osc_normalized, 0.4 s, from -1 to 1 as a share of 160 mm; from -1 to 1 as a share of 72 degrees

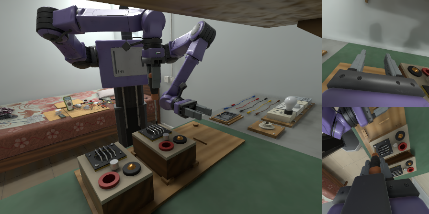R 467 22 1075, 0 0 -100, 100 9 0, 30. L 524 202 948, 94 35 -6, 35 -94 0, 54. Camera 1036 -143 1184, -90 30 -32, 32 95 -4

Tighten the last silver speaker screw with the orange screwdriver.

[-0.012, 0.004, -0.001, -0.001, 0.008, -0.637, 1.00, 0.000, 0.001, 0.000, 0.000, 0.000, 0.000, -0.14]
